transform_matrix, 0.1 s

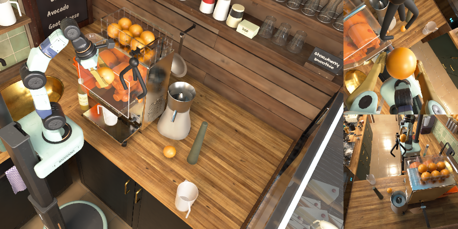R 240 -100 1511, 33 -24 -91, -74 -67 -9, 65. Camera -301 -710 2264, 57 32 -76, 61 -78 13
matrix: 0.589 -0.736 0.335 0.240 -0.700 -0.671 -0.243 -0.100 0.404 -0.091 -0.910 1.511; gripper: 0.065

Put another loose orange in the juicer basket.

matrix: 0.665 -0.623 0.413 0.260 -0.604 -0.773 -0.194 -0.055 0.440 -0.121 -0.890 1.530; gripper: 0.060
